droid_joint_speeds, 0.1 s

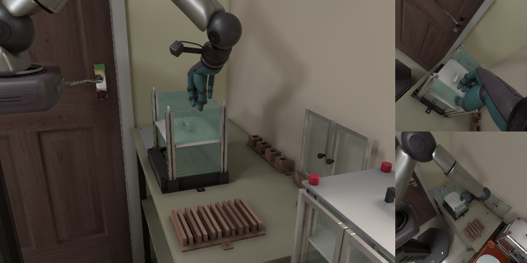R joints 10 50 -24 85 -128 -83 32, 504 -96 254, 0 8 -100, -7 99 8, 18, tips 15 31 124, 21 63 125, 4 63 125, -13 64 122, -28 66 110. Torso joints 838. Base. Camera 245 -941 506, 27 90 -35, 96 -29 -1

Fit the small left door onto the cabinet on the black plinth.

[0.12, 0.03, -0.03, -0.23, 0.34, 0.01, 0.45, 0.81, 0.000, 0.000, 0.000, 0.000, 0.000, 0.000, 0.000, 0.000, 0.000, 0.000, 0.000, 0.000, 0.000, 0.000, 0.000, 0.000, 0.000, 0.000, 0.00]
